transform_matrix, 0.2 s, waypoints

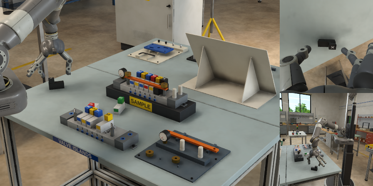R 439 530 86, 0 0 -100, -97 24 0, 100, tips 0 -63 176, 30 125 156, 0 60 178, -30 121 160. Base. Camera -142 -1549 938, 41 81 -42, 89 -46 -2
matrix: -0.244 -0.970 -0.001 0.439 -0.970 0.244 -0.003 0.530 0.003 0.000 -1.000 0.086; gripper: 0.100; thumb: 0.000 -0.063 0.176; index: 0.030 0.125 0.156; middle: 0.000 0.060 0.178; ring: -0.030 0.121 0.160
base: 0.000 0.000 0.000

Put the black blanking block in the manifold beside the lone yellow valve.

matrix: -0.245 -0.970 -0.001 0.439 -0.970 0.245 -0.003 0.530 0.003 0.000 -1.000 0.081; gripper: 0.097; thumb: 0.000 -0.059 0.176; middle: 0.000 0.056 0.178; ring: -0.030 0.126 0.156
